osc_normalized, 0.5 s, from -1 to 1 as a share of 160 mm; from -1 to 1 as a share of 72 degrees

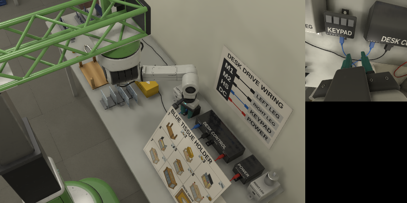R 656 1 97, 1 0 -100, 34 -94 0, 31. Base. Camera 39 -708 1370, 31 53 -79, 86 -51 0

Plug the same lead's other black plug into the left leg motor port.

[-0.107, 0.744, -0.003, 0.000, 0.002, 0.250, 0.35, 0.000, 0.000, 0.000]
